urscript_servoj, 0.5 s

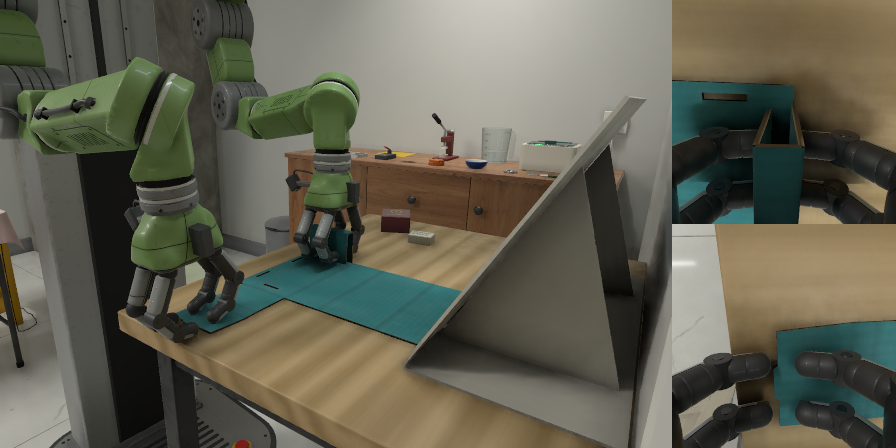R joints -5 -5 22 79 146 120 49, 452 -140 1, -2 11 -99, -10 99 11, 14, tips 19 -15 130, 18 15 130, -18 15 131, -18 -16 131. L joints -10 -9 19 89 140 120 65, 422 135 1, 2 -2 -100, -11 99 -2, 14, tips 18 12 127, 18 -18 126, -18 -18 127, -18 11 129. Torso joints 783. Base. Camera 891 -385 262, -64 72 -27, 75 66 1
servoj([-0.0802, -0.0807, 0.3805, 1.3839, 2.5418, 2.0891, 0.8481]) # right
rq_move(226) # right
set_thumb([0.019, -0.015, 0.130]) # right
set_index([0.018, 0.015, 0.130]) # right
set_middle([-0.018, 0.015, 0.131]) # right
set_ring([-0.018, -0.016, 0.131]) # right
servoj([-0.1711, -0.1622, 0.3317, 1.5471, 2.4373, 2.0998, 1.1416]) # left
rq_move(228) # left
set_thumb([0.018, 0.012, 0.127]) # left
set_index([0.018, -0.018, 0.126]) # left
set_middle([-0.018, -0.018, 0.127]) # left
set_ring([-0.018, 0.011, 0.129]) # left
set_torso([0.783])
set_base([0.000, 0.000, 0.0000])

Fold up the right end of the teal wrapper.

servoj([-0.0991, -0.0757, 0.3681, 1.3805, 2.5633, 2.0641, 0.8811]) # right
rq_move(224) # right
set_thumb([0.019, -0.016, 0.131]) # right
set_index([0.018, 0.016, 0.131]) # right
set_middle([-0.018, 0.016, 0.131]) # right
servoj([-0.1690, -0.1532, 0.3156, 1.5277, 2.4519, 2.0796, 1.1533]) # left
rq_move(255) # left
set_thumb([0.018, 0.000, 0.120]) # left
set_index([0.018, 0.003, 0.115]) # left
set_middle([-0.018, 0.003, 0.116]) # left
set_ring([-0.018, -0.015, 0.111]) # left
set_torso([0.782])
